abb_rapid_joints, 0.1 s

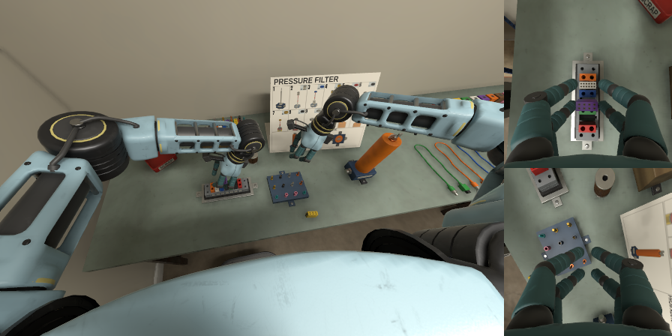R joints 96 70 -109 117 -88 64 -113, 436 -237 141, 9 23 -97, 93 -37 0, 9, tips 19 -13 131, 19 12 131, -19 12 131, -19 -13 131. L joints 87 2 -109 84 -96 99 82, 411 43 99, 1 48 -88, 100 -2 0, 28, tips 19 22 131, 19 -22 131, -19 -24 132, -19 24 131. Torso joints 791. Base. Head -11 58. Camera 121 -15 616, 51 -10 -85, -19 -98 0
T_ROB_R: MoveAbsJ [96.1,69.9,-108.5,116.9,-88.3,64.3,-112.8], vmax, fine, tool0;
T_ROB_R: g_MoveTo 9.0;
T_ROB_R: Set_thumb [18.6,-12.7,131.4];
T_ROB_R: Set_index [18.6,12.5,131.1];
T_ROB_R: Set_middle [-18.6,12.3,130.8];
T_ROB_R: Set_ring [-18.6,-12.8,131.3];
T_ROB_L: MoveAbsJ [86.6,2.1,-108.8,84.3,-95.6,99.3,82.4], vmax, fine, tool0;
T_ROB_L: g_MoveTo 27.7;
T_ROB_L: Set_thumb [18.6,22.0,130.9];
T_ROB_L: Set_index [18.6,-21.9,131.1];
T_ROB_L: Set_middle [-18.6,-24.2,131.6];
T_ROB_L: Set_ring [-18.6,23.7,131.4];
Set_torso [791.0];
Set_base [0.0,0.0,0.0];
Set_head [-10.9,58.2];

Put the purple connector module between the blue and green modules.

T_ROB_R: MoveAbsJ [96.1,69.8,-108.5,116.9,-88.3,64.3,-112.8], vmax, fine, tool0;
T_ROB_R: g_MoveTo 9.6;
T_ROB_R: Set_thumb [18.6,-12.9,131.5];
T_ROB_R: Set_index [18.6,12.8,131.5];
T_ROB_R: Set_middle [-18.6,12.4,130.8];
T_ROB_R: Set_ring [-18.6,-12.9,131.3];
T_ROB_L: MoveAbsJ [86.8,3.4,-109.0,86.8,-97.0,97.8,84.3], vmax, fine, tool0;
T_ROB_L: g_MoveTo 27.5;
T_ROB_L: Set_thumb [18.6,21.6,131.0];
T_ROB_L: Set_index [18.6,-22.5,130.9];
T_ROB_L: Set_middle [-18.6,-9.2,127.6];
T_ROB_L: Set_ring [-18.6,9.7,127.4];
Set_base [-0.2,-0.2,0.0];
